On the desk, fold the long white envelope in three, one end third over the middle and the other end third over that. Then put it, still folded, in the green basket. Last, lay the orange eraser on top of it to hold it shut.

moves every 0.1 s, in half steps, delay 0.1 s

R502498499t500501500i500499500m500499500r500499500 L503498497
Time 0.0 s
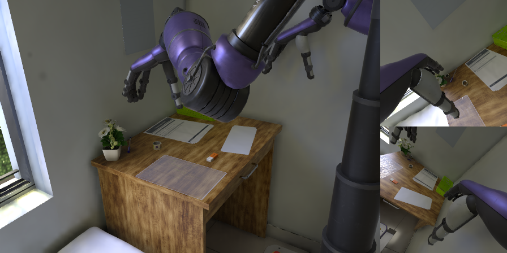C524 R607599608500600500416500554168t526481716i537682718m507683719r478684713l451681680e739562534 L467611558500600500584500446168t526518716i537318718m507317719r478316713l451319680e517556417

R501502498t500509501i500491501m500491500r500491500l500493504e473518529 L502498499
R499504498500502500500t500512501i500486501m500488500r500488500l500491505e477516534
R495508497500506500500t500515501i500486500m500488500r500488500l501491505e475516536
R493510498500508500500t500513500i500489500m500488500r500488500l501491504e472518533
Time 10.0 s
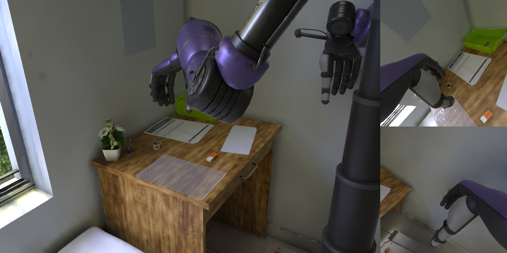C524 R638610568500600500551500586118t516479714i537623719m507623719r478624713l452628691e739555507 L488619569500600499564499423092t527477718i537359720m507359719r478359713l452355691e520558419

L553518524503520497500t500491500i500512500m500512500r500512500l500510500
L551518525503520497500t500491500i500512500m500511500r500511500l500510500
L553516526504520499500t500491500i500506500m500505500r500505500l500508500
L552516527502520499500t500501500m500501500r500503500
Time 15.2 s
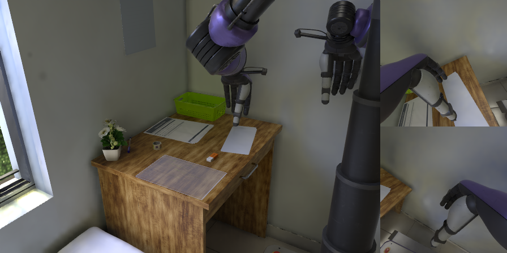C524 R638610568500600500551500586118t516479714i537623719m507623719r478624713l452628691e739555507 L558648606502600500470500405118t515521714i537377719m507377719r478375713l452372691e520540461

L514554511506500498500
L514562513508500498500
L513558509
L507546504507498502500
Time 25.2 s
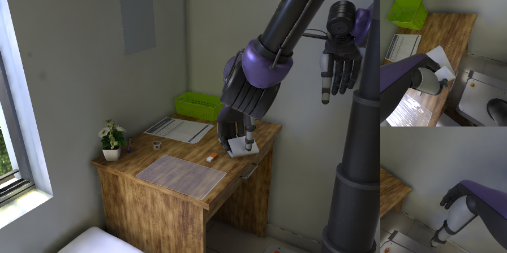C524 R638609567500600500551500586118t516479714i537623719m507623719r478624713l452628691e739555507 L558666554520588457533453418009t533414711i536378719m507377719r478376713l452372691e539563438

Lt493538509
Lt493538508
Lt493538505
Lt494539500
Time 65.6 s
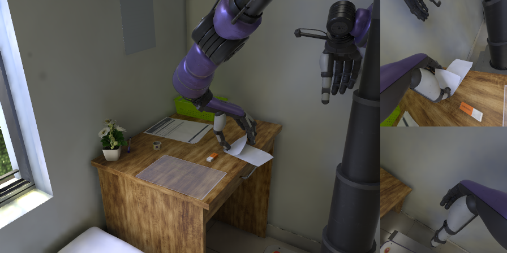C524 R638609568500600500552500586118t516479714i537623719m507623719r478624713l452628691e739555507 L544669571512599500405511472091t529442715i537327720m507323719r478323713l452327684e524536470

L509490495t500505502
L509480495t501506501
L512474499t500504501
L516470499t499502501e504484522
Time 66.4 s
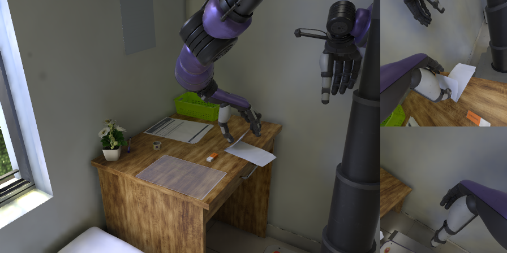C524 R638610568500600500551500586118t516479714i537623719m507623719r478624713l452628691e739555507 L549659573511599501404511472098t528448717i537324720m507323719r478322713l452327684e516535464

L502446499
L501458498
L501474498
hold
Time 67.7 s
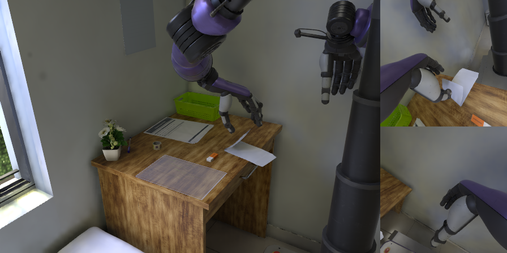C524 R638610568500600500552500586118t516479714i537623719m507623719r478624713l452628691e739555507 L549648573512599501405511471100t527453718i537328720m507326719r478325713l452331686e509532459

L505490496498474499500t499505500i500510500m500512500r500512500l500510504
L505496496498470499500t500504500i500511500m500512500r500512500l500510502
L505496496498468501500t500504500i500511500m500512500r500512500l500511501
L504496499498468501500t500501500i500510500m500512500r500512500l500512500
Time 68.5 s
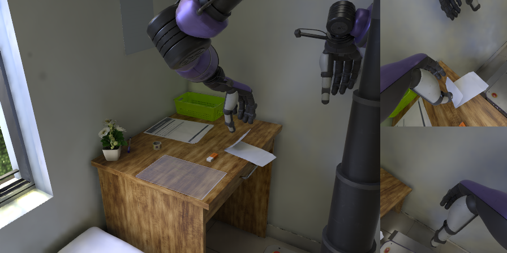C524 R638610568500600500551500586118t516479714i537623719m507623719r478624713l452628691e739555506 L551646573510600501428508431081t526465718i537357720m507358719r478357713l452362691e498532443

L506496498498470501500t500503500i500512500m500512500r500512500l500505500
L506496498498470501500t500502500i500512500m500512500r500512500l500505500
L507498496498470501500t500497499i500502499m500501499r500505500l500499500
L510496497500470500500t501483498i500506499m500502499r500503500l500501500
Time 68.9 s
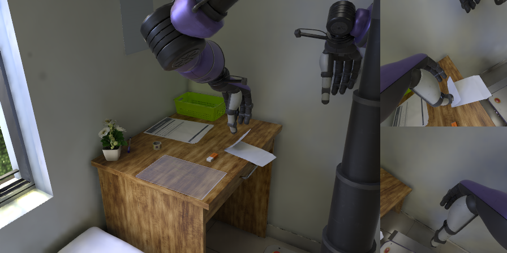C524 R638610568500600500552500586118t516479714i537623719m507623719r478624713l452628691e739555506 L551645573509600500448505415071t526470718i537372720m507373719r478373713l452371691e495531438

L509496495498470501500t500493500i500505500m500503500r500502500l500501500e509516487
L509498495498470501500t500497500i500504500m500504500e515524487
L510498497499470502500i500499500m500499500r500502500e525532486
L511500495497470503500t501486498i500506499m500502499
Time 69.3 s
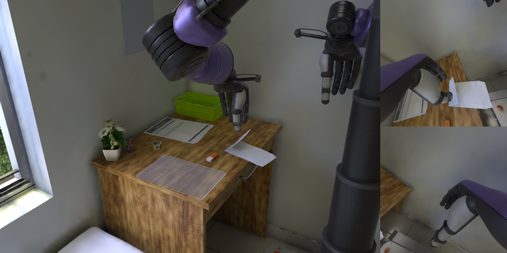C524 R638610568500600500552500586118t516479714i537623719m507623719r478624713l452628691e739555506 L551645573509600501471503404059t526462717i537376719m507375719r478375713l452372691e497536432

L510498497497470503500t500498500i500501500m500502500
L510500497497470503500t500493499i500504500
L508502498497470503500t499506501i500498501
L508500498497470503500
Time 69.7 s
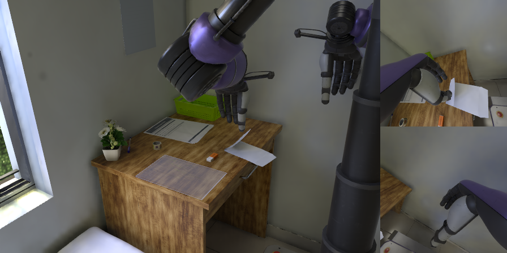C524 R638610568500600500552500586118t516479714i537623719m507623719r478624713l452628691e739555506 L553644573509600500496501400051t527455717i537379719m507377719r478376713l452372691e505546426

L508500498497470503500
L510500497495470504500i500499500
L510500497495468504500e540524517
L508500498495468504500
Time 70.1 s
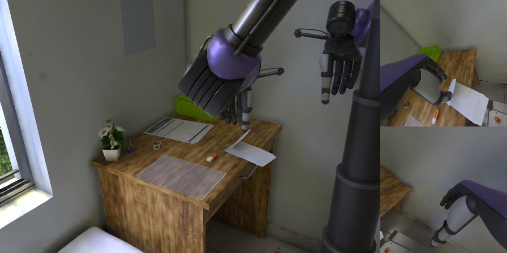C524 R638609568500600500552500586118t516479714i537623719m507623719r478624713l452628691e739555506 L553644573508600500521498402056t526459717i537377720m507377719r478376713l452372691e516554423

L506500498495470506500
L508498498495470504500
L508500498495470504500
L508500500495470504500
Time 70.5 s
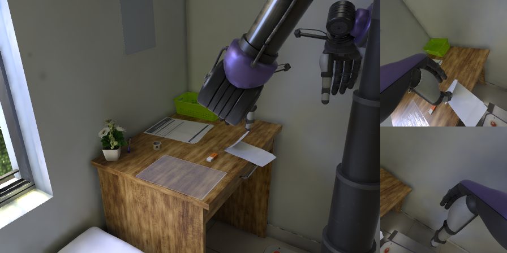C524 R638609568500600500552500586118t516479714i537623719m507623719r478624713l452628691e739555506 L554644573508600500545496411056t526459717i537377720m507377719r478376713l452372691e526560424

L506500498493470504500
L508500498495470504500
L506500498495472504500e534504538
L508500498495480504500
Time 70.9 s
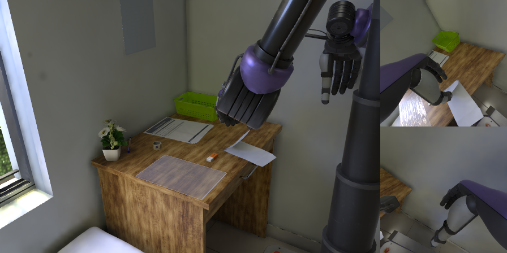C524 R638610568500600500552500586118t516479714i537623719m507623719r478624713l452628691e739555506 L554643573508600499565494424056t526459717i537377720m507377719r478376713l452372691e537565428

L504500499495488504500
hold
hold
hold
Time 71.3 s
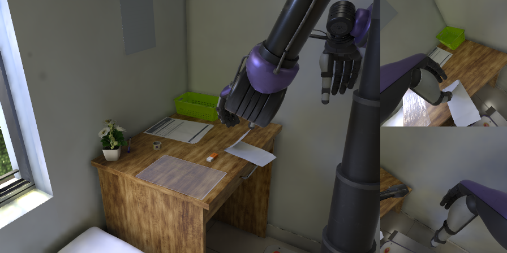C524 R638610568500600500552500586118t516479714i537623719m507623719r478624713l452628691e739555506 L555644573507600497571493430056t526459717i537377720m507377719r478376713l452372691e542566431

Lt498516500
Lt495532500
Lt495523503
Lt497514502
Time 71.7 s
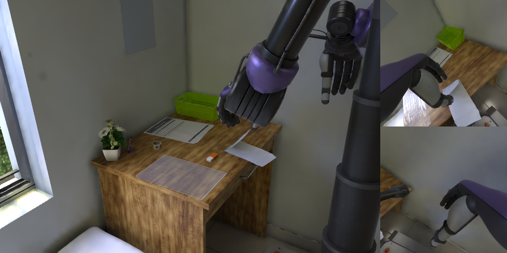C524 R638610568500600500552500586118t516479714i537623719m507623719r478624713l452628691e739555506 L555644573506600497571493430078t523481718i537377720m507377719r478376713l452372691e542566432

Lt497510502
Lt497517499
Lt497519498
Lt497521496
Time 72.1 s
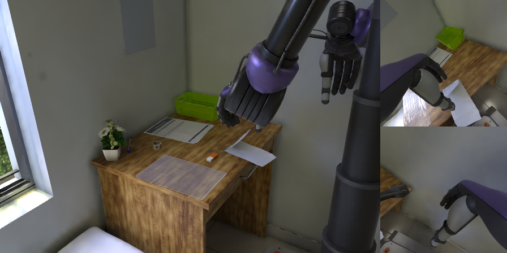C524 R638610568500600500551500586118t516479714i537623719m507623719r478624713l452628691e739555506 L555644573506600497571493430096t519499720i537377720m507377719r478376713l452372691e542566432

Lt497519495
hold
hold
L506518498
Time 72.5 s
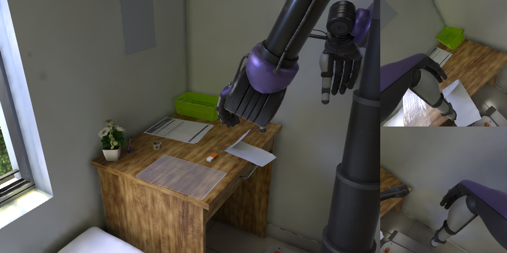C524 R638610568500600500551500586118t516479714i537623719m507623719r478624713l452628691e739555506 L555644573506600497571493430117t516520714i537377720m507377719r478376713l452372691e542566432

L510538497
L515560496
L515570496e513502509
L513564494e509502508
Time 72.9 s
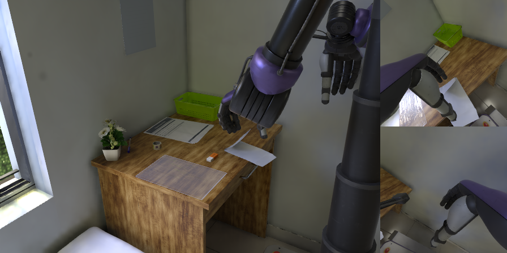C524 R638609568500600500552500586118t516479714i537623719m507623719r478624713l452628691e739555506 L557653573507600496571492430118t515521714i537377720m507377719r478376713l452372691e545567432

L505548496e506500507
L503536497e504498507
L501530498
L503528497
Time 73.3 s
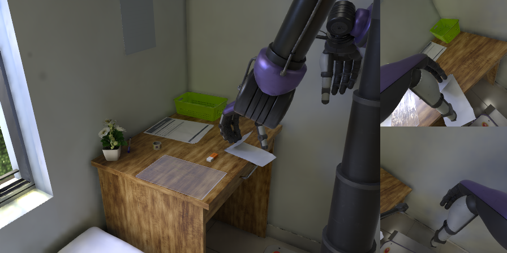C524 R638609568500600500552500586118t516479714i537623719m507623719r478624713l452628691e739555506 L558664573506600496571493430118t515521714i537377720m507377719r478376713l452372691e547567432

L503528497
L501524498502502501500
L501516496502508501500
L501512489500520500500m500499501
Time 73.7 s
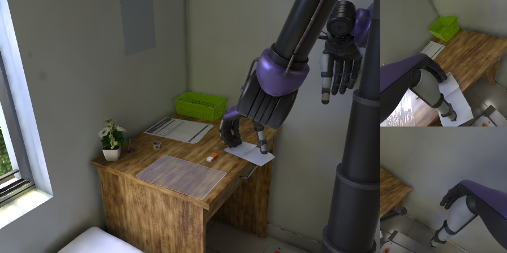C524 R638609568500600500551500586118t516479714i537623719m507623719r478624713l452628691e739555506 L558669573506600497570494429117t515521714i536378719m507378718r478376713l452372691e549568432

L500510487499530498500
L498510486497536497500e436478496
L498508486497536497500e434474501
L500502485497530497500e444476502
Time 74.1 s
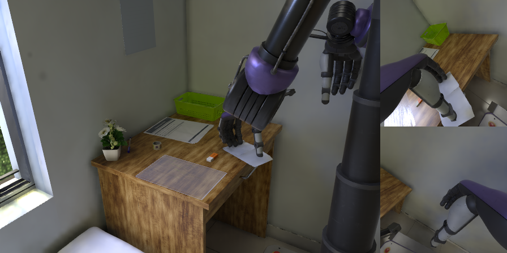C524 R638610568500600500551500586118t516479714i537623719m507623719r478624713l452628691e739555507 L557669571503600497552495415118t515521714i536377719m507378719r478376713l452372691e541566429

L501494489499522496500e456478505
L499474496
L499454502
L498444501502496499500
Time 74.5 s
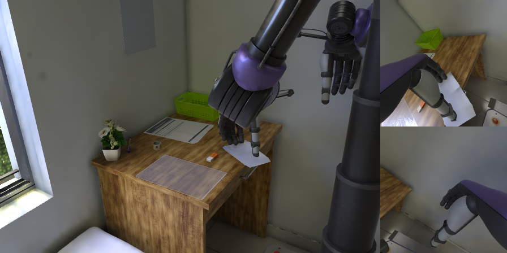C524 R638610568500600500551500586118t516479714i537623719m507623719r478624713l452628691e739555506 L557665570504600497540496408118t515521714i537377719m507377719r478376713l452372691e532563426

L495442497502494501500
L495442489505494503500e481494493
L497446482507494504500e483496484
L504472472506496505500
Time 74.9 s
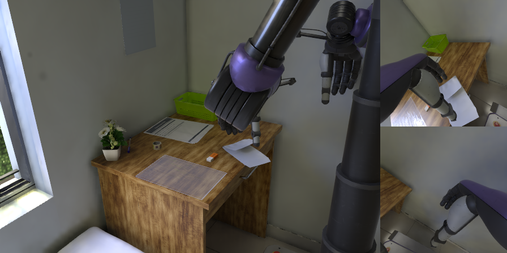C524 R638610568500600500552500586118t516479714i537623719m507623719r478624713l452628691e739555506 L555653570502600502544501410118t515521714i537377719m507377719r478376713l452372691e530563423

L513496467503498503500
L510506478501500502500
L506504492
hold
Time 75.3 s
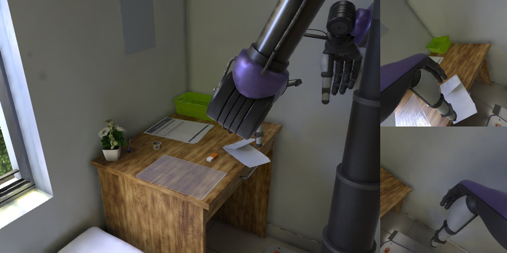C524 R638609568500600500552500586118t516479714i537623719m507623719r478624713l452628691e739555506 L556651565500600505546505411118t515521714i537377719m507377719r478376713l452372691e531565415

hold
hold
hold
hold
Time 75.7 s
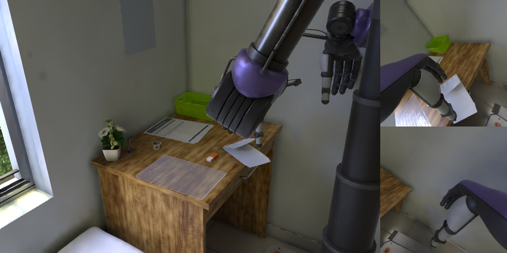C524 R638609568500600500552500586118t516479714i537623719m507623719r478624713l452628691e739555507 L556651565500600504546504411118t515521714i537377719m507377719r478376713l452372691e531564416

L502498499
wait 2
L506506492502498501500
L511518482505494503500
L517526472508492506500
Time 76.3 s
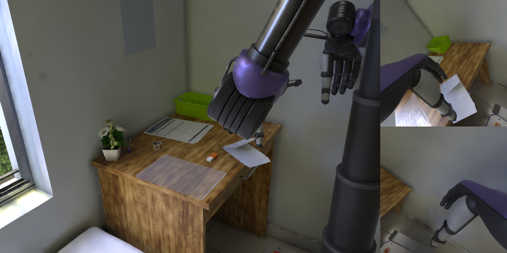C524 R638610568500600500551500586118t516479714i537623719m507623719r478624713l452628691e739555506 L557652564500600505547505412118t515521714i537377719m507377719r478376713l452372691e531565415

L520530469510492507500
L520532469510492505500
L518534470510492505500e524512476
L516534475510494507500
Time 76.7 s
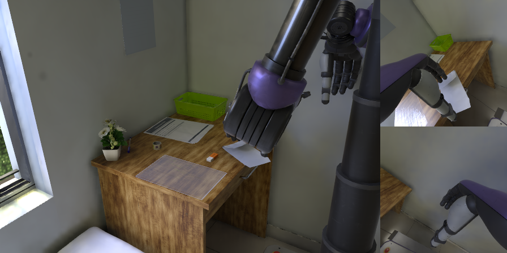C524 R638609568500600500552500586118t516479714i537623719m507623719r478624713l452628691e739555506 L560659559496599512552513415118t515521714i537377719m507377719r478376713l452372691e539569407

L515536479511498509500
L515536481511500509500
L513534482510500507500
L510532485512500507500
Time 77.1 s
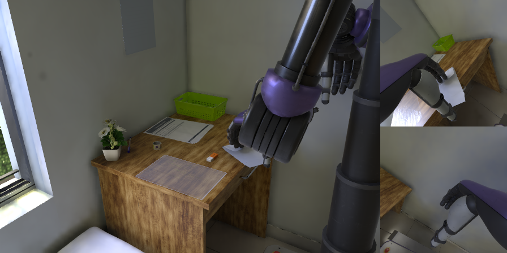C524 R638609568500600500552500586118t516479714i537623719m507623719r478624713l452628691e739555506 L562666555489597521552523418118t515521714i537377719m507377719r478376713l452372691e546572400

L509532487512500507500e511502495
L507530490510500505500e509502502
L506526492508500506500e509502504
L505516494506500505500
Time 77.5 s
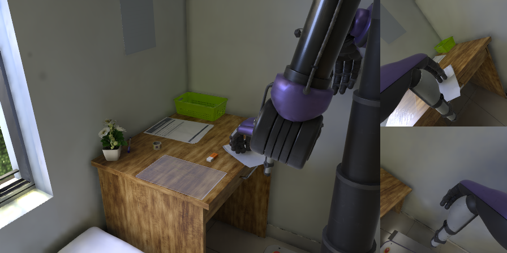C524 R638609568500600500552500586118t516479714i537623719m507623719r478624713l452628691e739555506 L564673554485595529551533420118t515521714i537377719m507377719r478376713l452372691e551573396

hold
hold
hold
Lt502490503
Lt503489503
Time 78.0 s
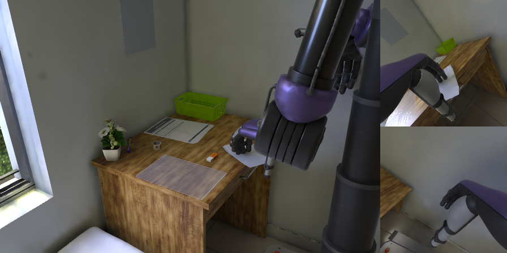C524 R638610568500600500552500586118t516479714i537623719m507623719r478624713l452628691e739555506 L564673553483593531550536421118t515521714i537377719m507376719r478376713l452372691e553574395

Lt506470506
Lt504467506
Lt504463504
Lt504463500
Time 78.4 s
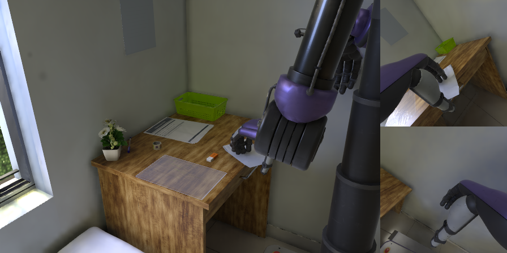C524 R638610568500600500552500586118t516479714i537623719m507623719r478624713l452628691e739555506 L564673553483593531550536421090t520493720i537377719m507376719r478376713l452372691e553574395

Lt505462498
Lt506464495
Lt506465493
Lt506465490
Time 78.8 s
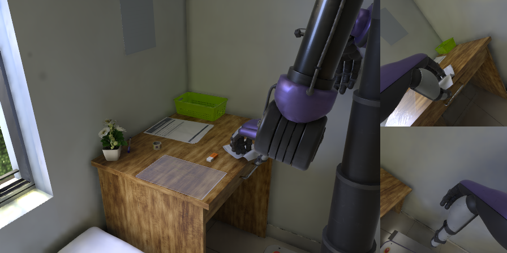C524 R638610568500600500551500586118t516479714i537623719m507623719r478624713l452628691e739555506 L564673553483593531550536421044t526447720i537377719m507376719r478376713l452372691e553574395

Lt506467487
L499504498t505466485
Lt503466482
Lt501467481
